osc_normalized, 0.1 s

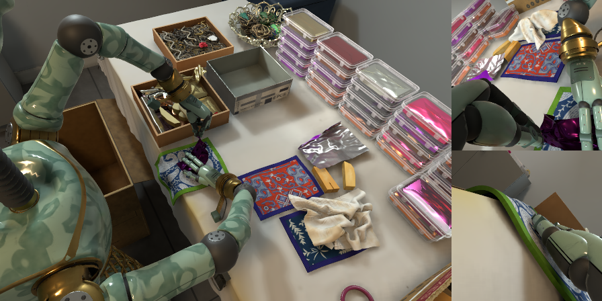R 404 84 709, -3 39 -92, -22 89 39, 25, tips 47 87 62, 23 120 81, 4 129 86. L 430 152 839, -10 -13 -99, -79 61 0, 0, tips 11 -35 106, 14 -43 106, 6 -37 54. Camera 192 -335 1476, 34 50 -79, 87 -50 6

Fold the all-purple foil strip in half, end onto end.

[0.000, 0.000, 0.000, 0.000, 0.000, 0.000, 0.47, 0.000, 0.000, 0.000, 0.000, 0.000, 0.000, 0.000, 0.000, 0.000, 0.041, 0.002, -0.011, -0.010, 0.006, 0.014, 1.00, 0.000, 0.000, 0.000, 0.000, 0.000, 0.000, 0.000, 0.000, 0.000]
